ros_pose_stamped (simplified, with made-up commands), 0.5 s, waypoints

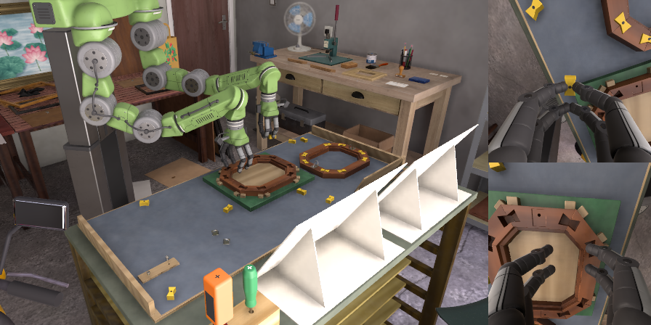R 489 -100 956, 1 0 -100, -83 56 -1, 49, tips 18 -33 146, 18 33 147, -18 33 146, -18 -32 146. L 575 136 979, 1 0 -100, 49 -87 0, 5, tips 18 10 146, 18 -10 146, -18 -5 144, -18 5 144. Base. Camera 759 -1353 1633, -17 87 -46, 98 18 -2
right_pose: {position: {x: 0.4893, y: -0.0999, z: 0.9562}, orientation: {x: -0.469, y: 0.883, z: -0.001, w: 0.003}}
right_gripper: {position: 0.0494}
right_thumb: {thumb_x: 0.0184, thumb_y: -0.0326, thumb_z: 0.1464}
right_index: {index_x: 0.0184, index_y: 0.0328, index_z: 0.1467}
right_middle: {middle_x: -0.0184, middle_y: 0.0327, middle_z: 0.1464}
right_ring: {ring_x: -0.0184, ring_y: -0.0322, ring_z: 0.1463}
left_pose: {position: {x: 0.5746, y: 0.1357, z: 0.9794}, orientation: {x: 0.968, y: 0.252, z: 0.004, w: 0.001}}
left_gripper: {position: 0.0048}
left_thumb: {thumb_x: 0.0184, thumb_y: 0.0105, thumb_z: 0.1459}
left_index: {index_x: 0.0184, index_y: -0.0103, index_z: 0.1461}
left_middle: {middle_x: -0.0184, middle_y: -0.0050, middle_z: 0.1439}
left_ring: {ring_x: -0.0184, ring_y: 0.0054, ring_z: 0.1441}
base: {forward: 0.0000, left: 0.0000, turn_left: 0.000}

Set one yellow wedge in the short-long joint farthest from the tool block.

right_pose: {position: {x: 0.4761, y: -0.2485, z: 0.9559}, orientation: {x: -0.540, y: 0.842, z: 0.001, w: -0.002}}
right_gripper: {position: 0.0501}
right_thumb: {thumb_x: 0.0184, thumb_y: -0.0323, thumb_z: 0.1464}
right_index: {index_x: 0.0184, index_y: 0.0335, index_z: 0.1467}
right_middle: {middle_x: -0.0184, middle_y: 0.0332, middle_z: 0.1464}
right_ring: {ring_x: -0.0184, ring_y: -0.0324, ring_z: 0.1462}
left_pose: {position: {x: 0.5304, y: 0.0273, z: 0.9765}, orientation: {x: 0.969, y: 0.246, z: 0.002, w: 0.001}}
left_gripper: {position: 0.0000}
left_thumb: {thumb_x: 0.0184, thumb_y: -0.0055, thumb_z: 0.1380}
left_index: {index_x: 0.0184, index_y: 0.0126, index_z: 0.1342}
left_middle: {middle_x: -0.0184, middle_y: 0.0119, middle_z: 0.1340}
left_ring: {ring_x: -0.0184, ring_y: -0.0124, ring_z: 0.1342}
